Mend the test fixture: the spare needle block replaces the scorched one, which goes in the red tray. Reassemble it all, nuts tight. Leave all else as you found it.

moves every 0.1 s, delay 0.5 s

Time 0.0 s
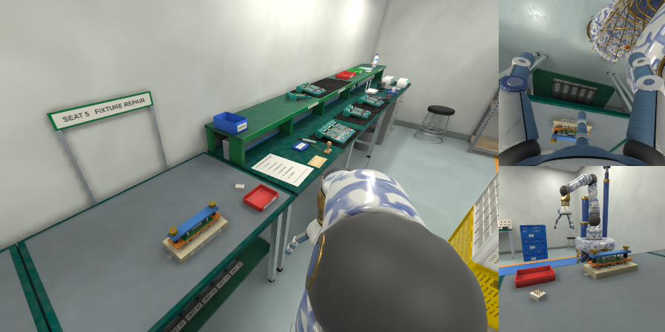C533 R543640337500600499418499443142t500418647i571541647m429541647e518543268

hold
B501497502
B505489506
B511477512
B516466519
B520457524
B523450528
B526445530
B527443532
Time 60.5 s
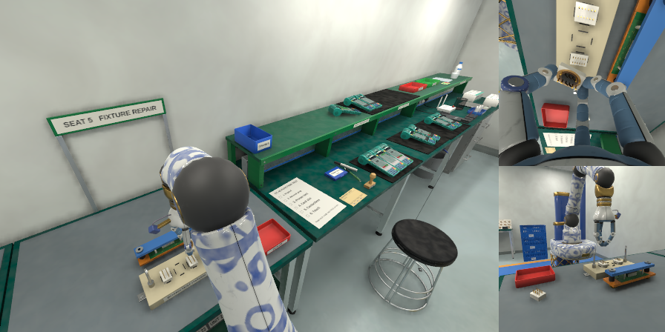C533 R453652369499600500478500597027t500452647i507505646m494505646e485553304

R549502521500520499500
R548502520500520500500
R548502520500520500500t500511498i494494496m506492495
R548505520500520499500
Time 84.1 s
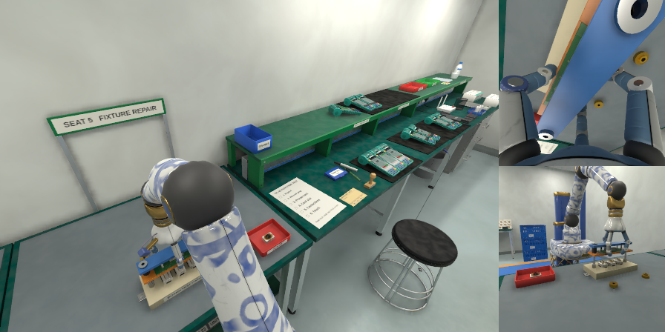C533 R439664362501600499442501582068t500451647i533520646m467519646e480557308

R500502499
R500504500
R500504500
R500504500
R500504500
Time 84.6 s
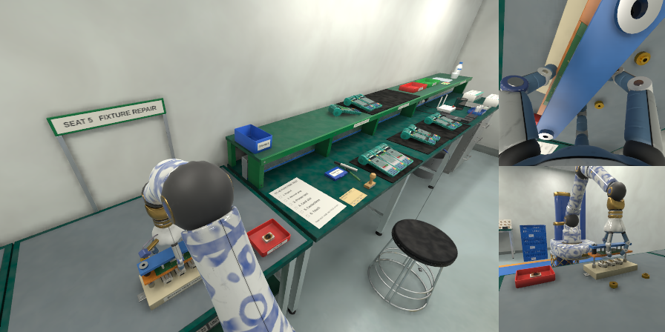C533 R439664362501600499442501582068t500451647i533520646m467519646e480557308

R500504500
R500504500
R500504500
R500505500
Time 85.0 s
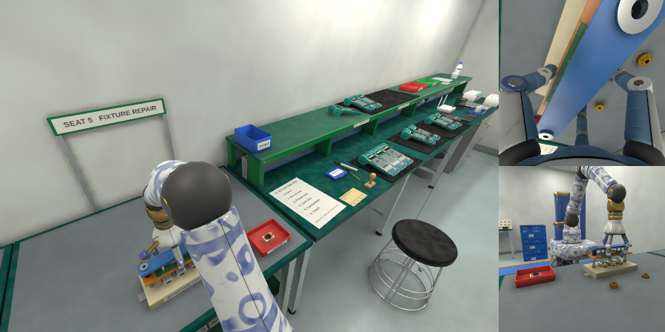C533 R439666362501600499442501582068t500451647i533520646m467519646e479558309

R500505500
R500504500
R500504500
R500504500
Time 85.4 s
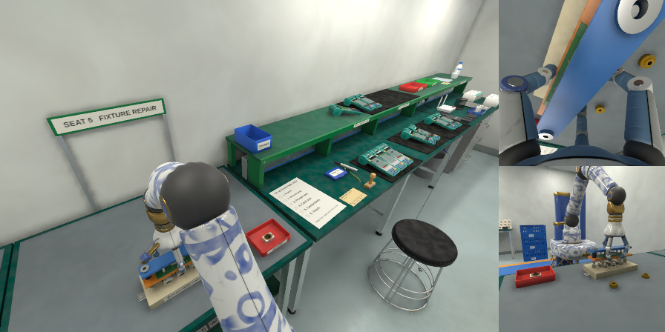C533 R439669362501600499442501582068t500451647i533520646m467519646e479558310

R500504500
R501504499
R501504499
R500504500
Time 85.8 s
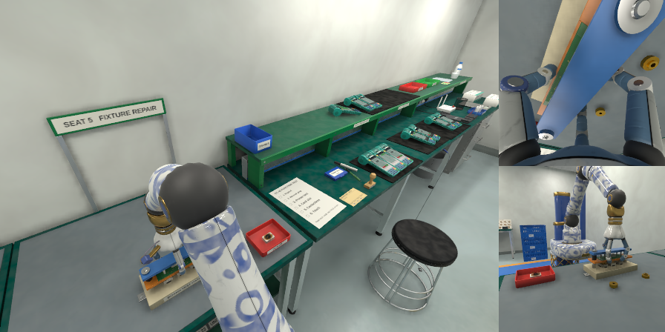C533 R439671362501600499442501582068t500451647i533520646m467519646e478559311

R500503500
R500499500
hold
hold
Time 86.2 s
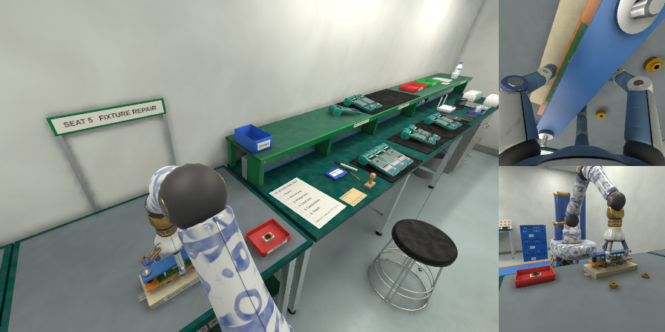C533 R439673362501600499442501582068t500451647i533520646m467519646e477560311

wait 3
R501499499t500516498i495492498m504494499
R501500498501500501500t500506500i499496500m501496500
Rt500499500i501500500m499500500
Rt500498500m499500500
Rt500498500i502500500m498500500
R501499499t500498500i503500500m497500500
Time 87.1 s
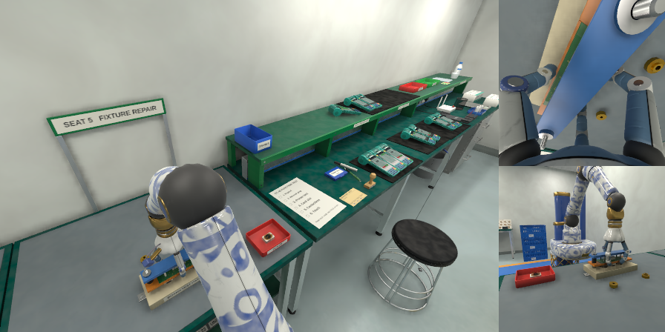C533 R439674362501600499442501582068t500451647i533519646m466519646e477560312

R501495500t500495500i507502500m494502500
R501489500t500493500i515506500m486506500
R500481500t500496500i516506500m485507500
R500475500t500500499i510505500m491505500
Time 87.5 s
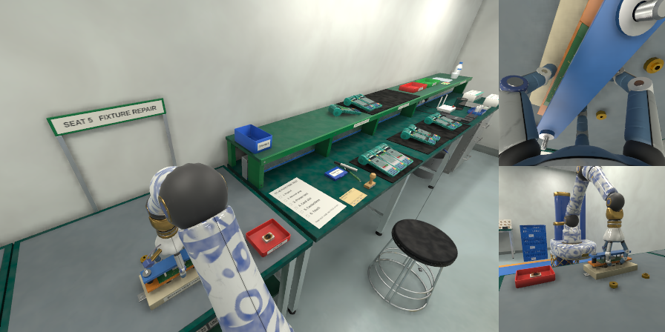C533 R439674361500600500442500582071t500449647i533521646m466521646e477560311

R500473500t500503500i502501500m498501500
R500474500m502499500
R500484500i498499500
R500494500
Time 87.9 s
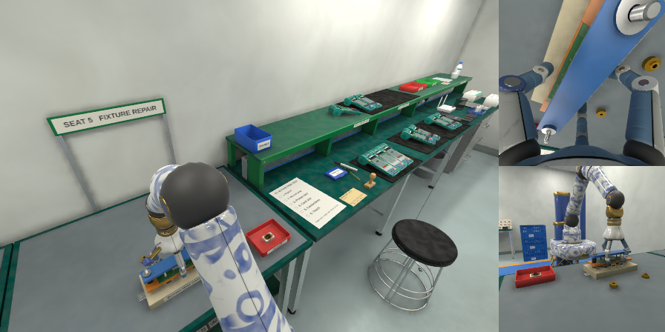C533 R439671361500600500442500582087t500444647i542525647m457525647e478559310

hold
hold
R501491503500492500500t500501500i497499500m503499500
R501482509500483500500t500507500i492496500m507496500
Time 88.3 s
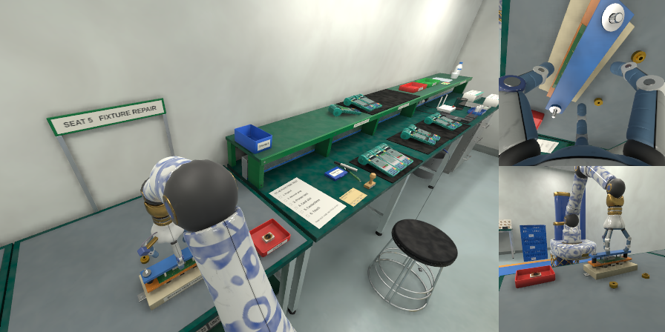C533 R439660361500600500442500582094t500446647i548527646m452527647e481555306

R502482523500476500500t500510500i489494500m510494500
R501490536500470500500t500511500i490494500m510494500
R502500545500465500500t500512500i490494500m510494500
R503509549501462500500t500512500i490494500m510494500
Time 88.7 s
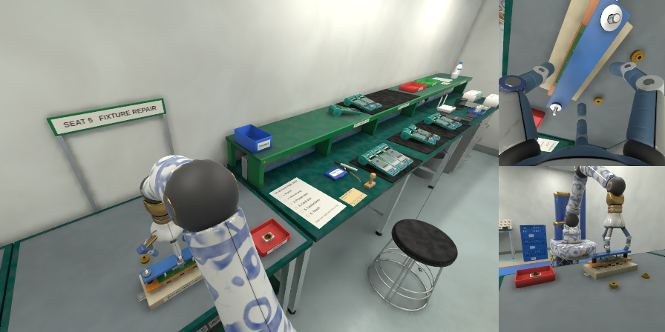C533 R439659361500600500441500581092t500446647i547527646m453527647e482555306

R502519547501461500500t500512500i490494500m510494500
R501527542501461500500t500504499i495497499m505497499
R501534533501463500500t500502500i499499500m501499500
R501538523501466500500t500502500i499499500m502499500
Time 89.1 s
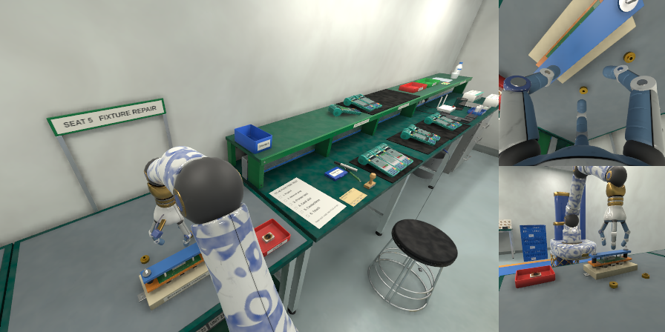C533 R440653373500600499414500552070t500456647i537521647m463521647e483557311

R500534512501472500500t500508498i492496498m508496498
R500527505501479500500t500502500i499499500m502499500
R500515501501488501500t500504499i496498499m504498499
Rt500497501i502501501m498501501
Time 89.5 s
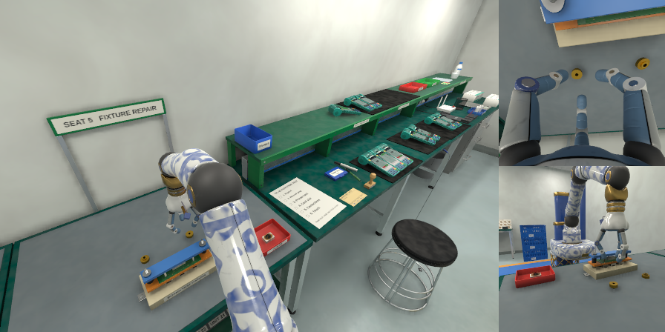C533 R441662392500600499400500496048t500468646i527516646m472516646e482569327

Rm498501501
hold
R499501500t500499500m499500500
R497506502500501499500t500504499i496498499m505497499
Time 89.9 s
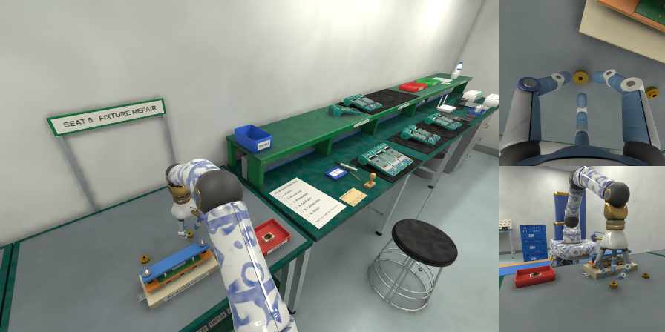C533 R441675397500600499409500459039t500472646i524514646m476514646e483579335

R496512505t500502500i499500500m501500500
R497516504500501500500t500504499i495497498m505497498
R499518501t500499501i501501501m498501501
R500511500
R500504500
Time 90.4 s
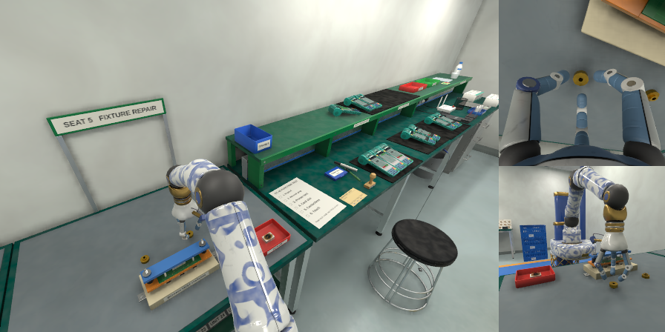C533 R441676397500600500409500458043t500470646i525514646m475515647e483579336

R500500500m499501500
hold
Rt500503500i497498500m503498500
Rt500509500i493495500m508495500
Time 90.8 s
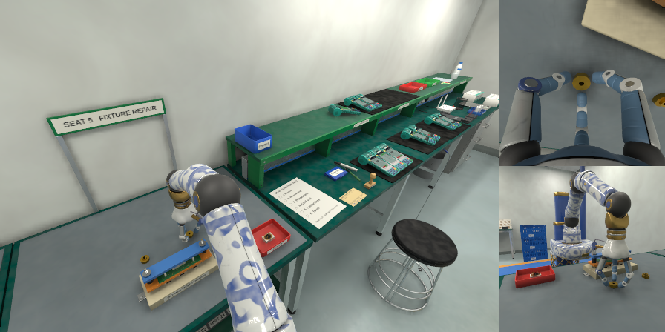C533 R440682398500600500408500460036t500473646i522513645m478513645e481584338

Rt500502499i498498499m502499499
R500499501t500506498i492495497m507496497
Rt500501500i497498500m503498500
R500500500t500499501
Rt500499500i499500500m499501500
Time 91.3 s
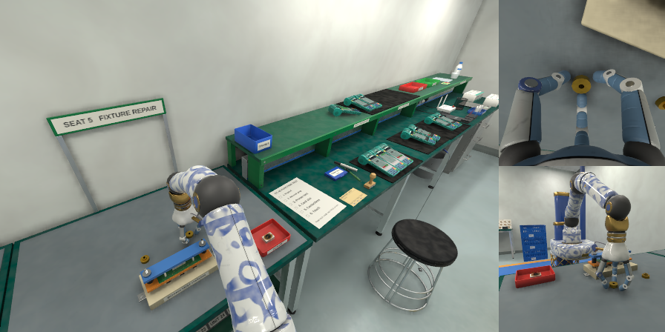C533 R440684398500600500408500460040t500472647i524514647m476514647e481584338

Rt500505498i494497497m505498497
Rt500508496i491495495m508496495
R500496500
R500490500501499500500t500507498i491495496m509495497
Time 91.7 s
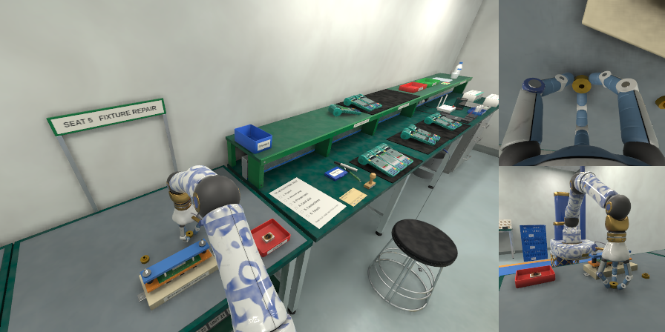C533 R440683399500600500408500460026t500478646i518510646m482510645e481584338

R501481499501491500500
R502472498500481500500m508496497
R503461496500472500500
R506453492500465499500t500508497i489494495m510495495
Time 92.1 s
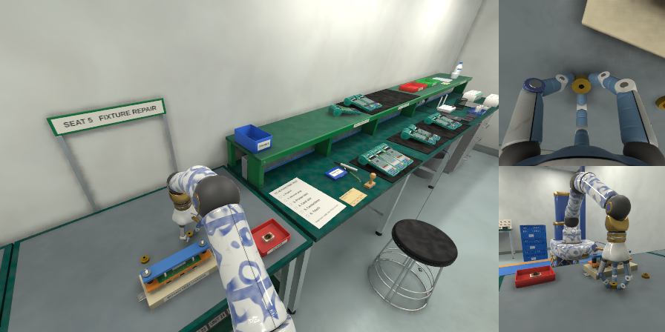C533 R440684399500600500408500460025t500478646i517510646m482510645e481584338

R512453484500461499500t500509496i488493494m511494494
R518458475499459500500t500510495i487492493m513494493
R525473466499459499500m513494494
R529488460500460499500t500510496
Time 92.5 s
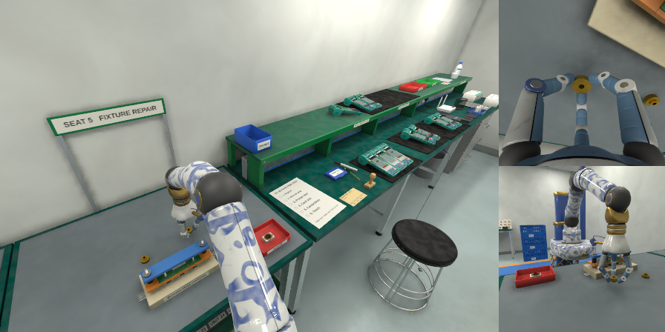C533 R440676398500600501415500447024t500479646i517510646m483509646e483580337

R528498461500465499500i486492493m512494494
R524502466499470499500
R517503476499478500500
R511501485499486500500
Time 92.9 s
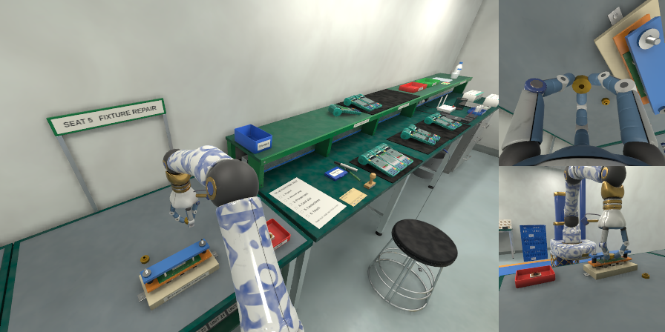C533 R445657392500600501456500410023t500479646i517510646m483509645e492568329

R506500492t500508497i489493495m510495496
Rt500506497i490494495m509496496
Ri491495496m508497497
hold
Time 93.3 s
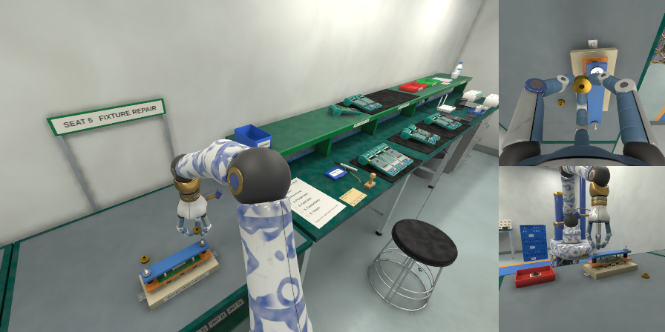C533 R456654376500600501508501400023t500480646i517510646m483510645e502557318

R500500500t500506498
R501501500
R501502500500499500500
R500503500
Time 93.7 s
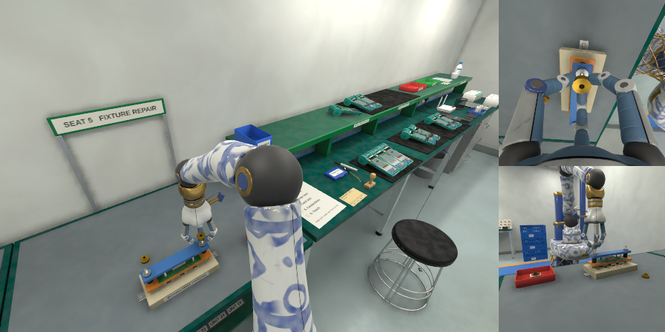C533 R459654371500600501520501402024t500479646i517510646m483510645e504554314

R500504500500500500500
R500504500
R500504500
R500505500
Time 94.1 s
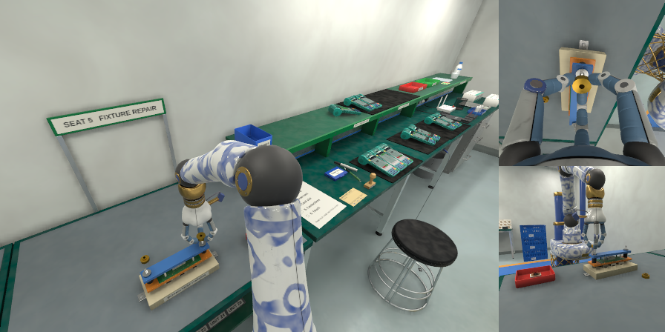C533 R459655371500600500520500402024t500479646i517510646m483510646e504555315

R500505500
R500504500
R500504500
R500504500
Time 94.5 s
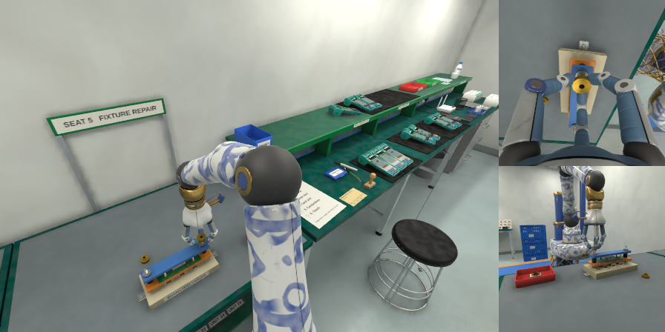C533 R459656371500600500521500402024t500479646i517510646m483510646e504555315

R501505499t500507497i489494495m510496495
R500499500t500509496i488493494m512495494
hold
Rm511496495
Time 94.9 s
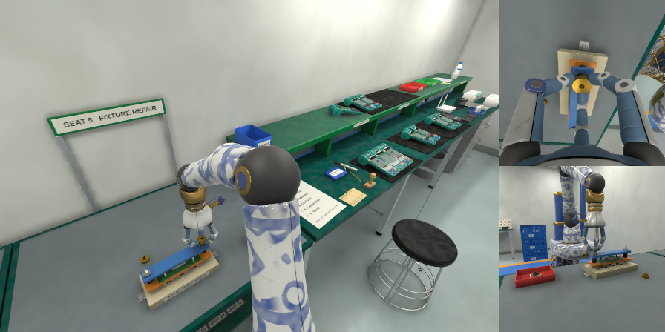C533 R459659371500600500521500402024t500479646i517510646m483510646e504556316

hold
hold
hold
R501500500500508500500t500506498i491495496m508497497
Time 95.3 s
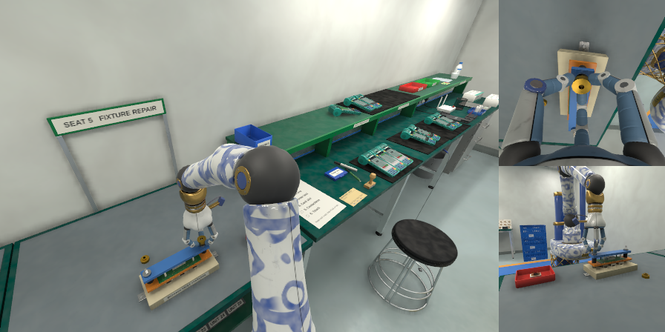C533 R459659372500600500521500402024t500479646i517510646m483510645e504556317

R500500500500519500500i491496496m508498497
R500500500500537500500
R500500500500551501500
R500500500500558501500m508496497
R501501500499560501500t500507497i489495495m509495496
R500500499499560500500t500508496i487494494m511494495
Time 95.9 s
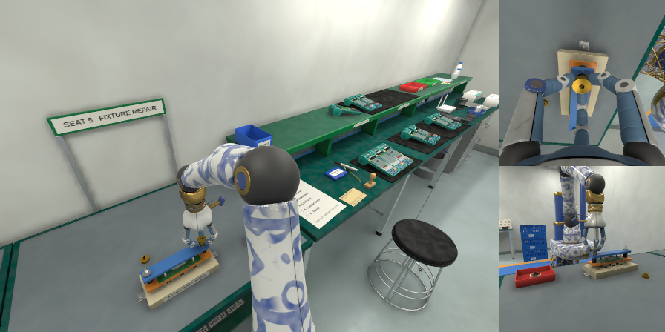C533 R459659372500600500516500401024t500479646i517510646m484510645e504556316

R500500499500559500500t500509496m512494494
R500500499500560500500
R500500499500556501500
R500500500500535500500
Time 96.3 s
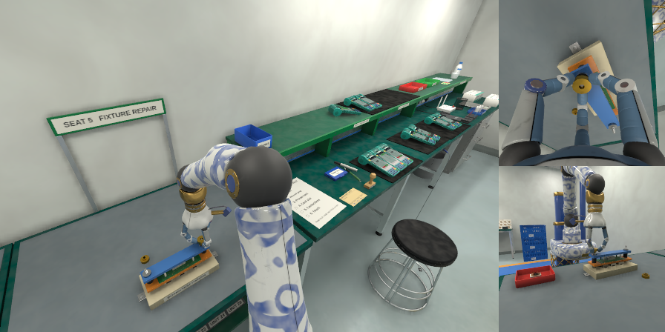C533 R459659372500600500450500413024t500479646i517510646m484511645e500555314

R500500499500512500500
hold
Rt500507497i489495495m511496495
R499500499t500506498i491496496m509496496
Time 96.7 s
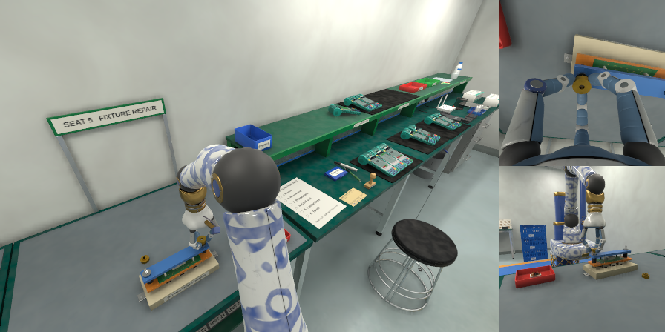C533 R459659372500600500401500485024t500480646i517510646m483510645e496554312

R493500499t500502499i497498499m503499499
R486500497t500499500i501500500m499500500
R480500491500494500500i501502500m499502500
R477501486500488500500t500503498i503503500m498502500
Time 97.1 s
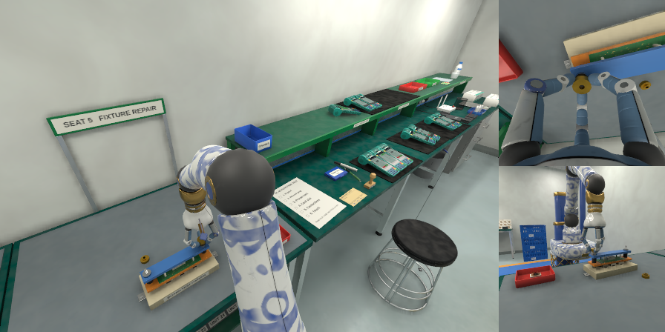C533 R459659372500600501401500516024t500480646i517510646m483510645e494554311

R476501488500485501500t500506497i503502500m497502500
R476501494500484501500t500504497i506503500m494503500
R481500503500484500500t500493499i511506501m489506501
R487500510500485500500t500490501i511506501m489506501
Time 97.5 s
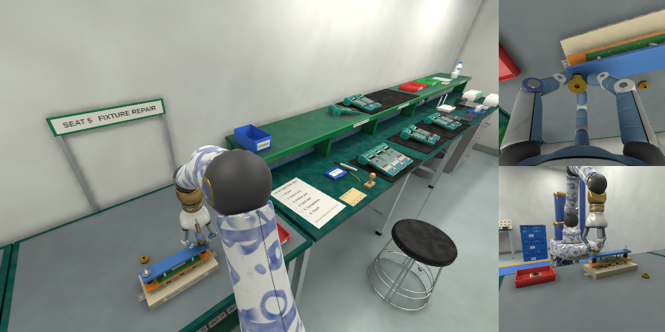C533 R456659371501600500401501515028t500471648i516509645m483510645e493554311

R496500514500486500500
R505500515500486501500i505502501
R514500510500485500500
R520500504500485500500t500496501
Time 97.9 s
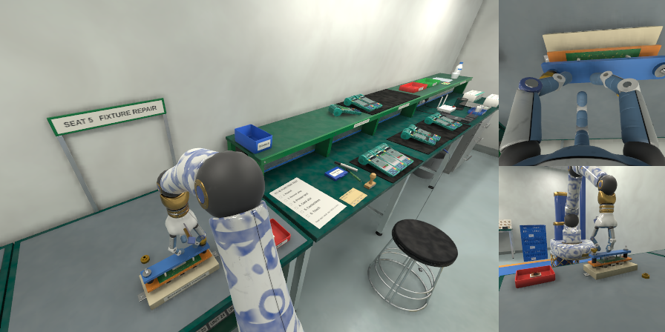C533 R447659367500600500400500494034t500474645i521512645m479512645e491555311

R522500494500486500500t500494501
R521500485500486500500t500493502
R516501475500486499500t500494501
R507500473500486500500
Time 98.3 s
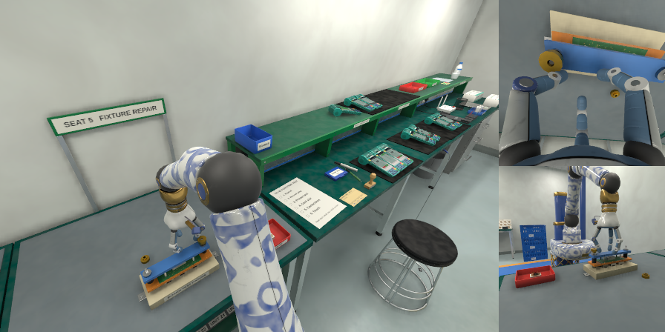C533 R446659372500600500404500473052t500468646i530517647m470518646e490558316

R497500476499486500500t500503499
R489500481499486500500t500506499
R483500489500486500500t500508499
R481499499500486500500t500509499
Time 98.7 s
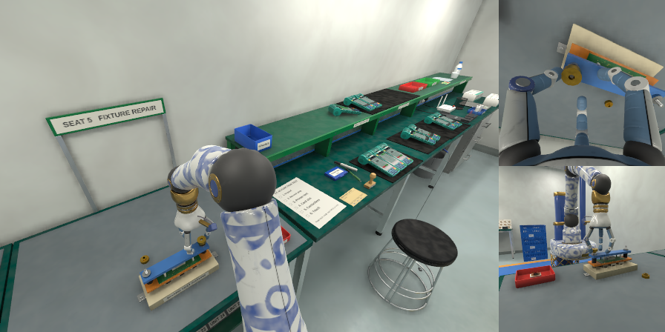C533 R454659369500600500412500452058t500459647i531518647m469518646e495555313

R484499511501485500500t500507499
R494501516500484500500
R505500516500485500500t500499500
R514500514500486500500
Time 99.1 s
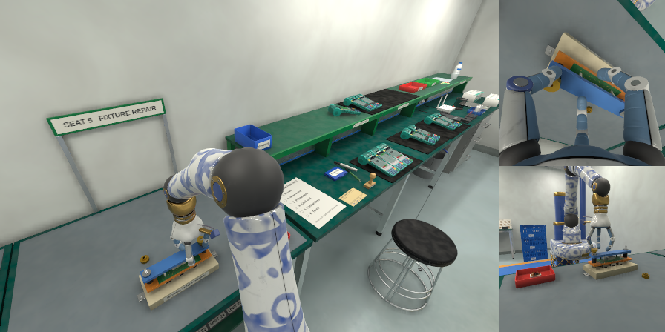C533 R453659360500600500424500435059t500458647i531518647m469518646e496552309

R520500507500486500500t500496501
R525500499500486500500t500494501
R528500490500486499500t500494501
R524500482500486500500
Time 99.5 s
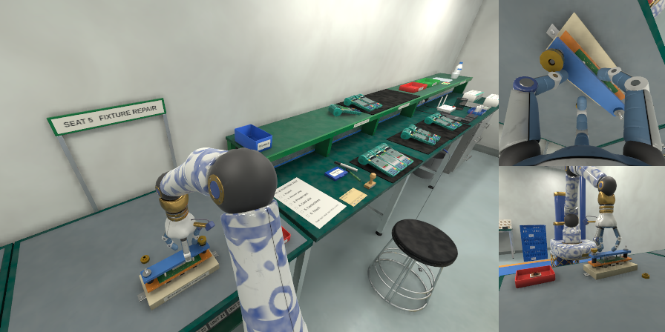C533 R448659365500600500440500420052t500468646i531518647m469518646e495554312

R511500478500486500500t500504500
R502500478499487499500t500506499
R493500482499486499500t500508499
R485500488500485500500t500508499
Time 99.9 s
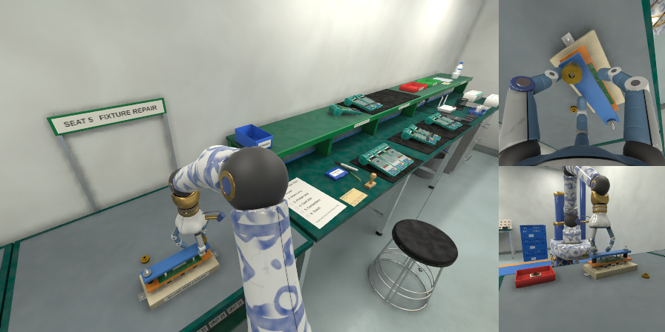C533 R457659367500600500459500409058t500460647i531518647m469518646e499554313

R481500498500485501500t500505499
R485501508500485500500t500501500
R494500516500485500500t500499500
R502500519500486500500t500496501
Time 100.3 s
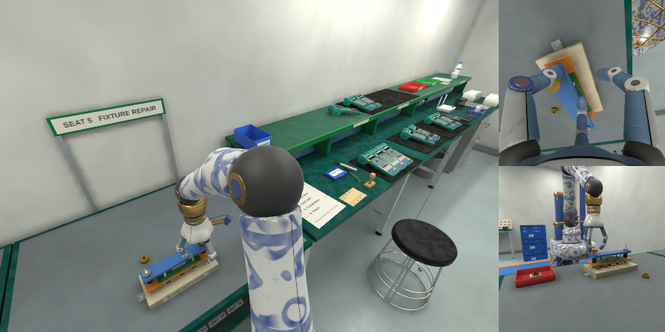C533 R461659359501600500478500402058t500460647i531518647m469518646e502551307

R512500518500486500500
R518500515500487500500t500495501
R517500508500493500500t500496501
R509500502500498500500
